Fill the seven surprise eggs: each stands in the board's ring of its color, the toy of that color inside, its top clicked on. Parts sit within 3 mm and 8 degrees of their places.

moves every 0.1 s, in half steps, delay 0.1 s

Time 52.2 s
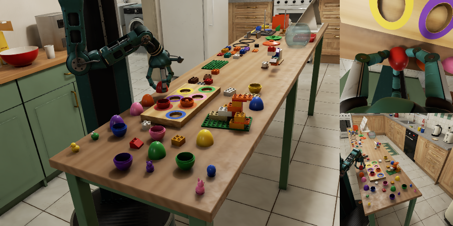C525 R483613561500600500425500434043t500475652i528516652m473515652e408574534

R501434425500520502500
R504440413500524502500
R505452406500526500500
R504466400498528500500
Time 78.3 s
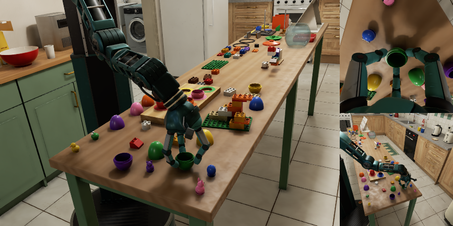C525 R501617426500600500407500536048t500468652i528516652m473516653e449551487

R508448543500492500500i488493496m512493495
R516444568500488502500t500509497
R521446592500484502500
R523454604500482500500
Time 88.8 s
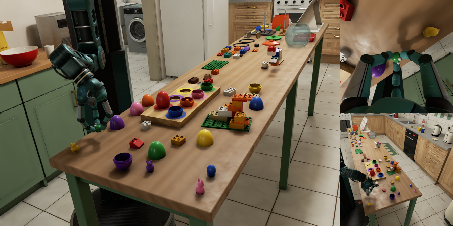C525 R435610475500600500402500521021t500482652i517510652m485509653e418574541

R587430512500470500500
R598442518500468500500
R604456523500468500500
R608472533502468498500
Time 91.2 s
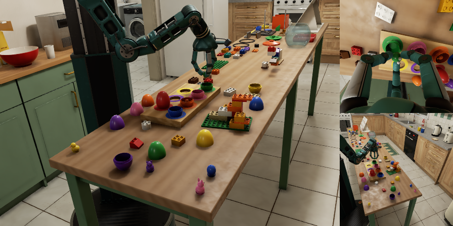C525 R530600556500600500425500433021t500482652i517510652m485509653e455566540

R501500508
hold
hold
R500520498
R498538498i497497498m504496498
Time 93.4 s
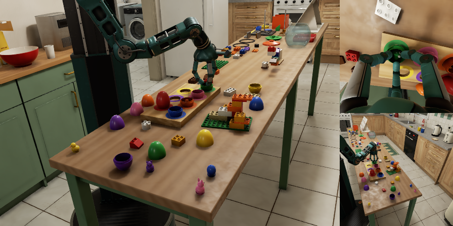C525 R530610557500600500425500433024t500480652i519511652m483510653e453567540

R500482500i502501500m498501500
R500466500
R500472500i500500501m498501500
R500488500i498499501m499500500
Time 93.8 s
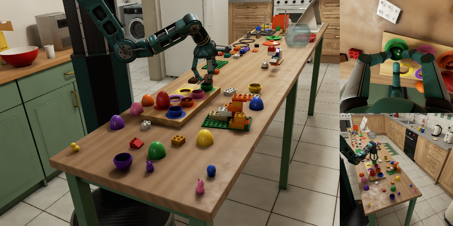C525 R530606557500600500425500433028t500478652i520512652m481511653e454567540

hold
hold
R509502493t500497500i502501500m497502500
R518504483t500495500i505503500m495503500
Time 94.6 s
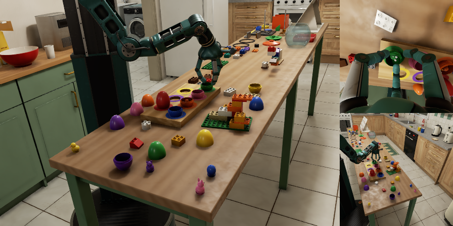C525 R535608552500600500425500433038t500473652i523514653m476514653e457565538

R504516497
R500520500
R498516500
R498510500
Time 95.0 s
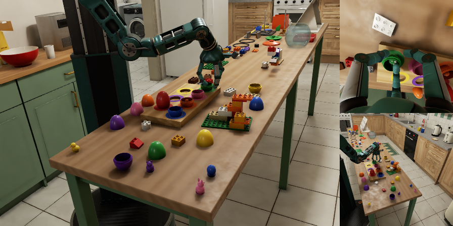C525 R536612552500600500426500433039t500473652i524514653m476514653e458565538

hold
R501500504
R499500506
R499500506
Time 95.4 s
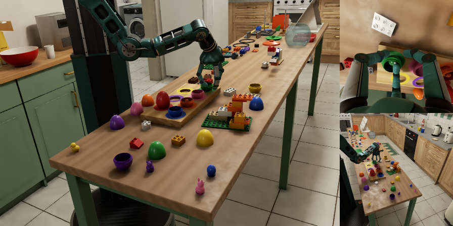C525 R536612552500600500426500433039t500473652i524514653m476514653e458565538

R499500504
hold
R500494500
R500488500
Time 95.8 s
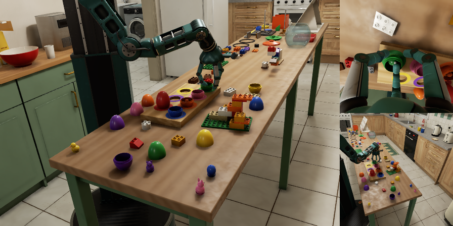C525 R536612553500600500426500433039t500473652i524514653m476514653e457565538

R500478500
R500474500
R500474500
R500478500
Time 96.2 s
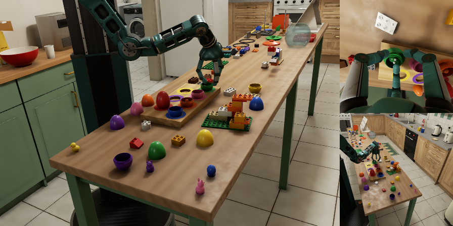C525 R536607553500600500426500433039t500473652i524514653m476514653e458564538

R500486500
hold
hold
hold
R491496481498504500500t500494500i505503500m495503500
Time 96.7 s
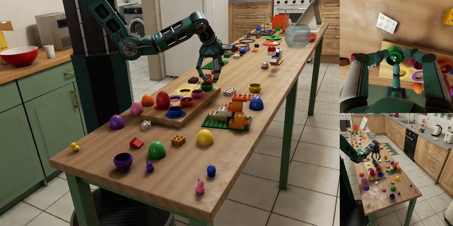C525 R536606553500600500426500433039t500473652i524514653m476514653e459564538

R480492460498510500500t500489500i510506500m490506500
R467490438500516500500t500484500i514508500m486508500
R459488423500520500500t500486500i513507500m487507500
R453486410500524500500
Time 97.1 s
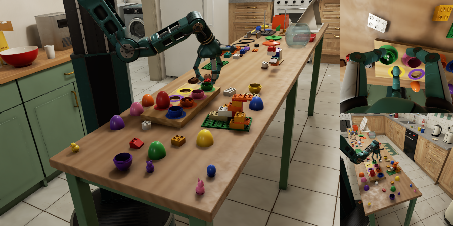C525 R531604544500600500421500439064t500459652i534520653m465520653e453567535

R451488400500528500500
R449494398500530500500
R447496399498530502500
R447498399498532502500
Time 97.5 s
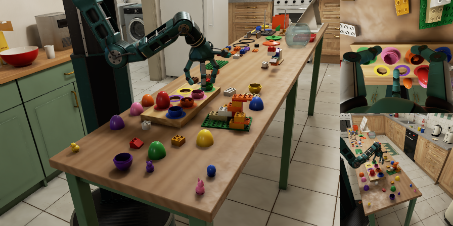C525 R522602526501600500411501454076t500454652i540523653m460523653e446569531

R449498398498532500500
R449500398500534500500
R449500398500534500500
R447500399498534502500
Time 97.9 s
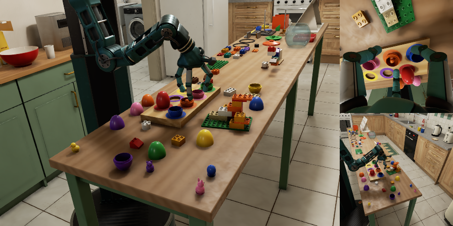C525 R510602502501600501402501479076t500454652i540523653m460523653e439571525

R449500398498534502500
R449500398498534500500
R449500398498534500500
R449502398498534500500
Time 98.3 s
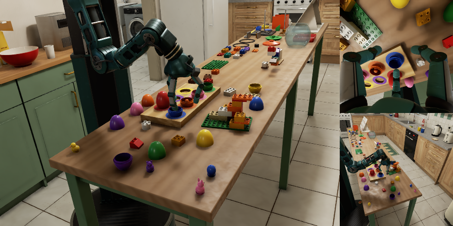C525 R501602483500600500400500500077t500454652i540523653m460523653e436571522

R449506398498534500500
R449514398498532500500
R449518402500528502500
R455520412500524502500
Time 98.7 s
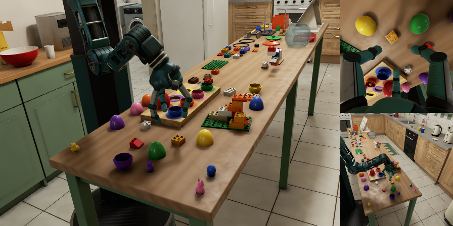C525 R489604459500600500404500527077t500454652i540523653m460523653e435569513

R463520427498522500500
R472518443498516500500
R480512460498510500500
R489506479
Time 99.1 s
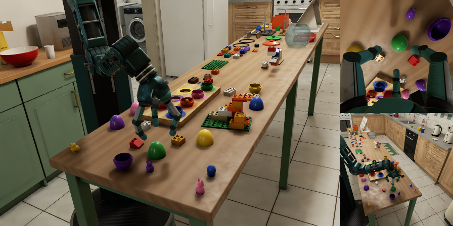C525 R481608445500600501408500540077t500454652i540523653m460523653e434567507

R497502494498502500500
R500500500
hold
R500504500t500503500i497499500m502499500
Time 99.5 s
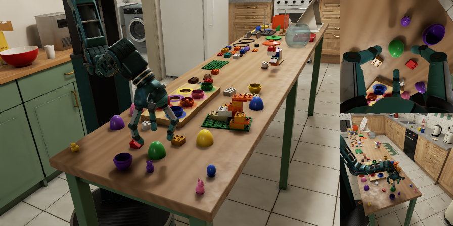C525 R481608443500600500409500541077t500454652i540523653m460523653e434567507

R500524502t500505500i496497500m504497500
R500544502
R500552502t500505500i495497500m504497500
R500548500t500505500i495497500m505497500
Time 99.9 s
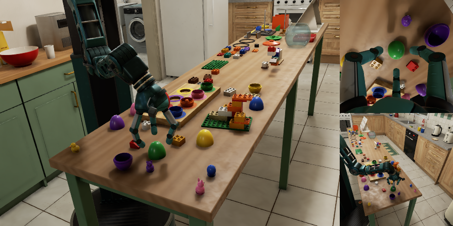C525 R481613444500600500409500541069t500458652i537521653m463522653e434568508

R500538500t500505500i495497500
R498526500t500505500i495497500m505497500
R498514500t500505500i495497500m505497500
Rt500505500i495497500m505497500
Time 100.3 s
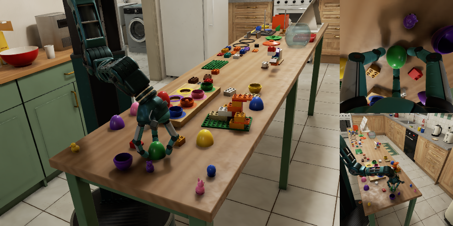C525 R481621444500600500409500541056t500464652i531518653m468518653e433568509

Rt500505500i495497500m505497500
Rt500505500i495497500m505497500
Rt500503499i495497498m505497498
Rt500510496i485492494m514492494
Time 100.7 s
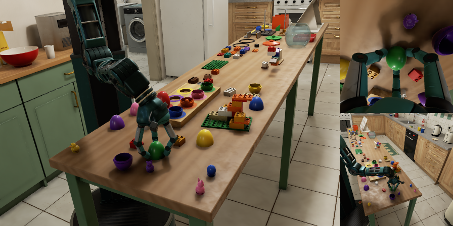C525 R480621443500600499409500541047t500468653i527516653m472516653e433568509

Rt500518493i477486488m523487489
R500496502t500521491i474485486m526485487
R503480506t500520492
R506462513500498500500i476486487
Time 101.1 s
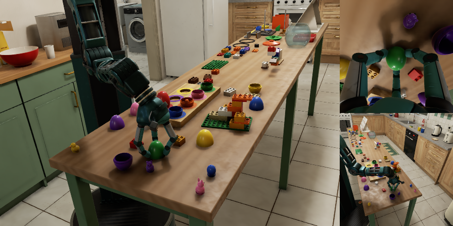C525 R480621444500600500409500541043t500470652i525515652m474515652e433568509

R514444530500492500500i476486488m524486488
R523434549500486500500
R530430566502482500500
R534432578502480500500
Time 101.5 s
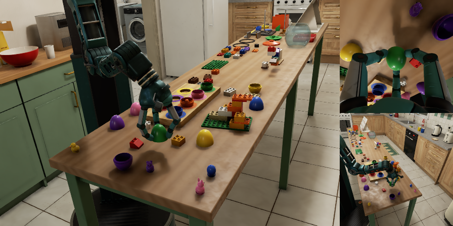C525 R485607453500600499406500533043t500470652i525514652m474515652e434569512

R539442587502478500500
R542454593500474500500
R545470599502470500500
R545484603502468500500
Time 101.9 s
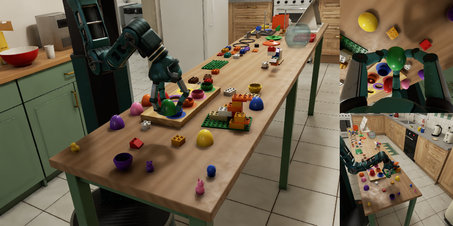C525 R493597472500600499401500515043t500470652i525514652m474515652e436570518

R545494603502468500500
R545500605502466500500
R545500603502466500500
R547500604500466500500
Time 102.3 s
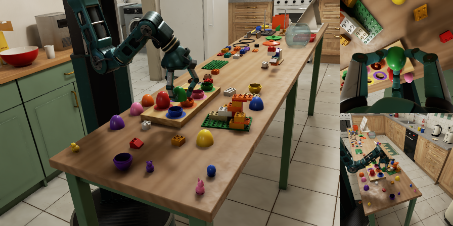C525 R502596494500600499400500491043t500470652i525514652m474515652e437571524

R547500602500466500500
R545500603502466500500
R545500603502466500500
R545500605502468500500
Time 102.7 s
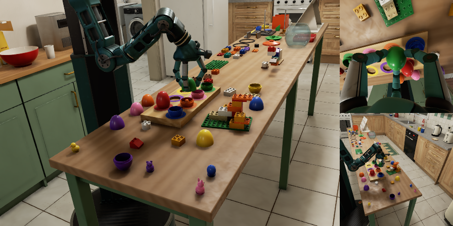C525 R511596513500600499405500470043t500470652i525514652m474515652e440571528

R547500604502468500500
R547500604502468500500
R545500603502470500500
R545500601502472498500
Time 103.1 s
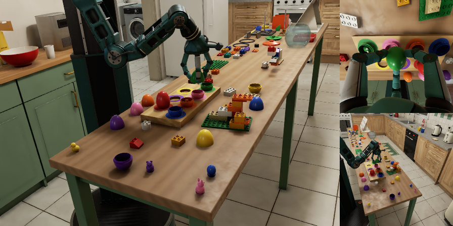C525 R522597537499600499416499446043t500470652i525514652m474515652e448569534

R539500589502476498500
R533500576500480500500
R527498559500486500500
R518498544502490500500
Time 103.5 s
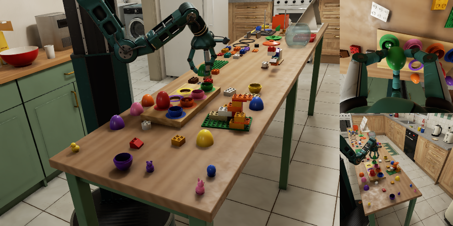C525 R529597554500600499425499434043t500470652i525514652m474515652e456566539

R509500521i477486488m524485487
hold
hold
Ri477486488m524485488
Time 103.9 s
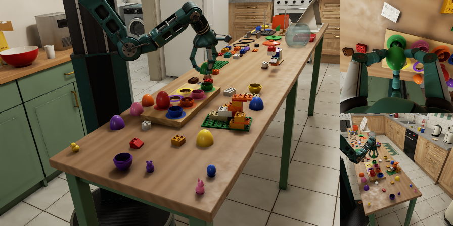C525 R530597557500600500426500433043t500470652i525514652m474515652e457565540

R498504500500500498500i477486488m524485488
R498520500501500492500i477486488m524485488
R494540499502500488500i477486488m524485488
R492550497503500481500i477486488m524485488
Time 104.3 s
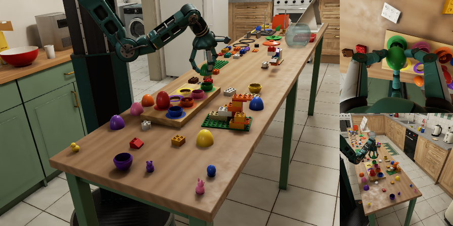C525 R530599557503600500426503433043t500470652i525514652m474515652e455566540

R490548497503500479500i477486488m523485488
R494534499502500486500i477486488m524485488
R498522500i477485488m524485488
R506512501500500500500i477485488m524485488
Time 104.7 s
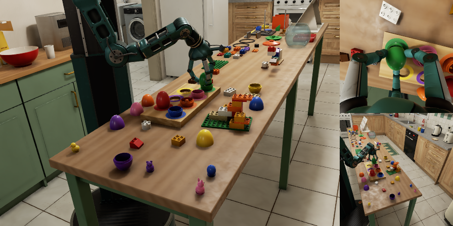C525 R529608556514599502427512433044t500470652i525515652m474515652e444570539

R510508503501500504500i477485488m524484487
R512504502498500516500i476485488m524484487
R506506501496500527500i476485488m524484488
R504508499495500521500i476485488m524484488
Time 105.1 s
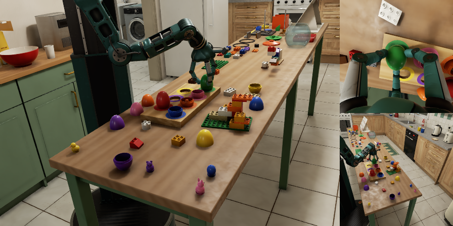C525 R530610557504600501426504433044t500470652i526515652m474515652e451568539

R500514500i476485488m524484488
R496520501i476485488m524484488
R496524499i476485488m524484488
R496528499i476485488m524484488
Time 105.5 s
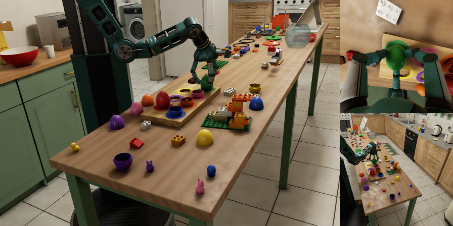C525 R530611557501600500426501433044t500470652i526515652m474515652e453567540

R498528500
R498528500
R498526500
R498516498
R496504499
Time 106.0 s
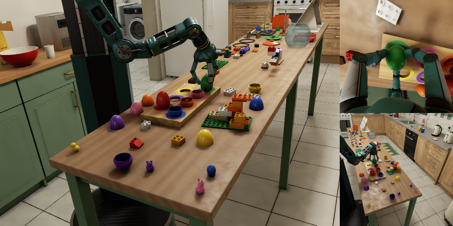C525 R530611557502600500426501433044t500470652i526515652m473515652e453567540

R498492500
R498482500
R498478500
R496484499
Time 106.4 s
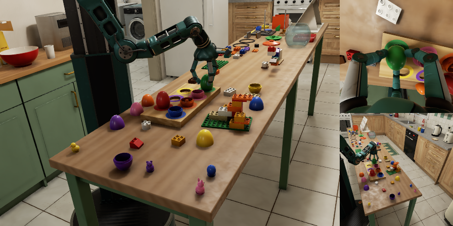C525 R530608557500600500426500433044t500470652i526515652m474515652e453567540

hold
R502498500
hold
hold
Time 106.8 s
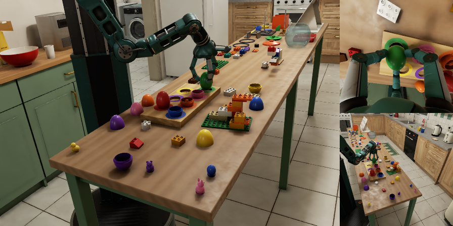C525 R530607557500600500426500433044t500470652i526515652m474515652e453567540

hold
R498508498
R499516496
R499518496
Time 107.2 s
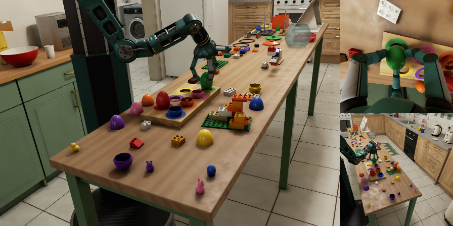C525 R530608557500600500426500433044t500470652i526515652m474515652e453567540

R500514498
R500508500
hold
hold
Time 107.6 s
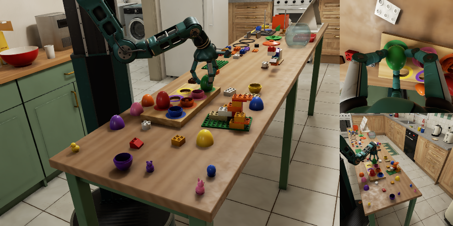C525 R530610556500600500426500433044t500470652i526515652m474515652e453567540

Rt500510497i487492495m513492495
Rt500501500i499500500m501500500
Rt500499500i501500500m499500500
Rt500499500i501501500m499501500
Rt500498500i501501500m499501500
Rt500498500i502501500m498501500
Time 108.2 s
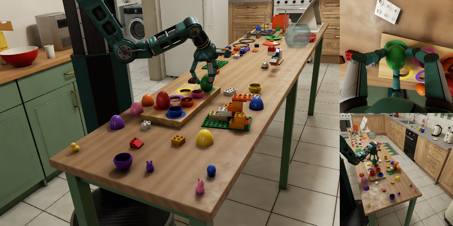C525 R530610556500600500426500433049t500467652i528516652m471517652e453567540

R500502500t500492500i507504500m494504500
Rt500492500i507504500
Rt500495500i505503500
hold
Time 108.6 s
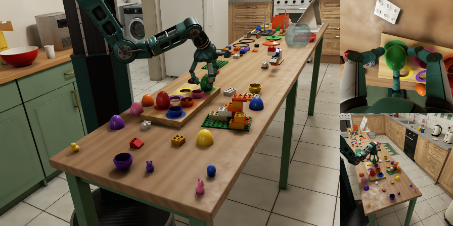C525 R530611556500600500426500433063t500459652i534520652m466520652e453567540

hold
hold
R498480498t500494500i505503500m495503500
R495460493500502500500t500493500i507504500m493504500
R486444476500506500500
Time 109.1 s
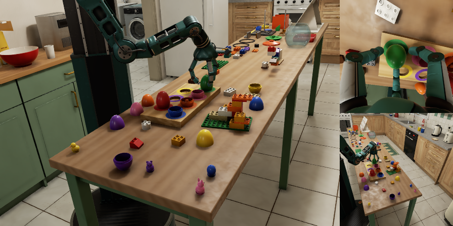C525 R530607556501600500425500433072t500455652i538522652m462522652e453567539

R473442455500510500500
R460454431500516502500
R451472414500522502500
R446486405500526500500
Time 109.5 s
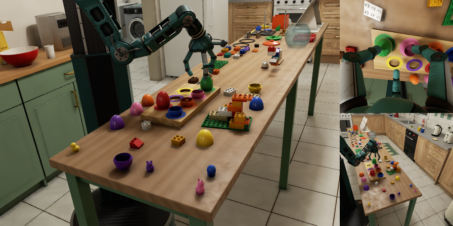C525 R523597543500600500419500442079t500453652i541524652m459524652e449569535

R444496403500528500500
R444500403500530502500
R444500403498532502500
R444500403498532502500
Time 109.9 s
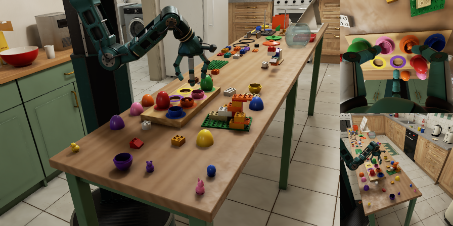C525 R511596522500600501408501461079t500453652i541524652m459524652e439571531

R446500403498532500500
R446500403498534500500
R444502403498536500500
R444500403498536502500
